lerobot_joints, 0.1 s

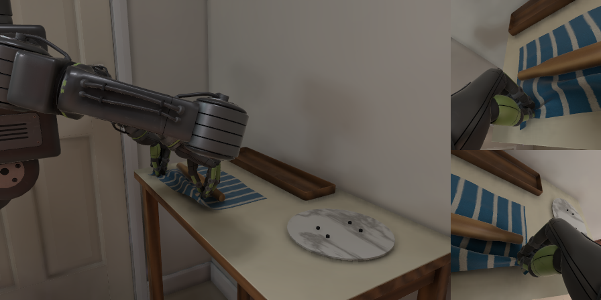R joints 72 31 -95 124 35 -102 113, 412 -98 46, 1 1 -100, 93 -38 1, 0, tips 15 41 124, 20 49 125, 4 48 126, -13 47 122, -28 49 109. L joints 73 45 -103 130 -151 94 -65, 393 170 16, 1 0 -100, -92 -39 -1, 0, tips 13 -36 126, 21 -48 125, 4 -48 126, -12 -47 122, -28 -49 109. Torso joints 353. Base. Camera 44 -886 396, 46 84 -28, 88 -48 0
{"right_j1.pos": 72.4, "right_j2.pos": 31.0, "right_j3.pos": -95.2, "right_j4.pos": 123.6, "right_j5.pos": 35.4, "right_j6.pos": -102.4, "right_j7.pos": 113.4, "right_grip.pos": 0, "right_thumb_x.pos": 14.5, "right_thumb_y.pos": 40.9, "right_thumb_z.pos": 124.2, "right_index_x.pos": 20.1, "right_index_y.pos": 48.7, "right_index_z.pos": 125.1, "right_middle_x.pos": 3.8, "right_middle_y.pos": 48.2, "right_middle_z.pos": 125.9, "right_ring_x.pos": -12.7, "right_ring_y.pos": 47.1, "right_ring_z.pos": 122.1, "right_little_x.pos": -27.7, "right_little_y.pos": 49.0, "right_little_z.pos": 109.5, "left_j1.pos": 72.6, "left_j2.pos": 44.6, "left_j3.pos": -103.3, "left_j4.pos": 129.7, "left_j5.pos": -150.8, "left_j6.pos": 94.3, "left_j7.pos": -65.5, "left_grip.pos": 0, "left_thumb_x.pos": 13.2, "left_thumb_y.pos": -36.1, "left_thumb_z.pos": 126.1, "left_index_x.pos": 21.0, "left_index_y.pos": -48.2, "left_index_z.pos": 125.0, "left_middle_x.pos": 3.7, "left_middle_y.pos": -48.2, "left_middle_z.pos": 126.3, "left_ring_x.pos": -12.4, "left_ring_y.pos": -46.6, "left_ring_z.pos": 122.0, "left_little_x.pos": -27.8, "left_little_y.pos": -49.2, "left_little_z.pos": 109.3, "t1.pos": 353.5, "forward.pos": 0.0, "left.pos": 0.0, "turn_left.pos": 0.0}

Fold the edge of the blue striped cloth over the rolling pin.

{"right_j1.pos": 72.4, "right_j2.pos": 31.0, "right_j3.pos": -95.1, "right_j4.pos": 123.5, "right_j5.pos": 35.5, "right_j6.pos": -102.4, "right_j7.pos": 113.4, "right_grip.pos": 0, "right_thumb_x.pos": 16.7, "right_thumb_y.pos": 58.6, "right_thumb_z.pos": 117.0, "right_index_x.pos": 20.1, "right_index_y.pos": 38.7, "right_index_z.pos": 121.4, "right_middle_x.pos": 4.6, "right_middle_y.pos": 42.2, "right_middle_z.pos": 122.8, "right_ring_x.pos": -12.7, "right_ring_y.pos": 47.0, "right_ring_z.pos": 122.1, "right_little_x.pos": -27.7, "right_little_y.pos": 49.6, "right_little_z.pos": 109.4, "left_j1.pos": 72.4, "left_j2.pos": 44.5, "left_j3.pos": -103.5, "left_j4.pos": 129.5, "left_j5.pos": -151.0, "left_j6.pos": 94.4, "left_j7.pos": -65.4, "left_grip.pos": 0, "left_thumb_x.pos": 16.2, "left_thumb_y.pos": -52.1, "left_thumb_z.pos": 121.1, "left_index_x.pos": 20.0, "left_index_y.pos": -43.2, "left_index_z.pos": 123.0, "left_middle_x.pos": 4.7, "left_middle_y.pos": -44.2, "left_middle_z.pos": 124.3, "left_ring_x.pos": -12.4, "left_ring_y.pos": -46.5, "left_ring_z.pos": 122.0, "left_little_x.pos": -27.7, "left_little_y.pos": -49.2, "left_little_z.pos": 109.3, "t1.pos": 353.3, "forward.pos": -0.1, "left.pos": 0.0, "turn_left.pos": 0.0}
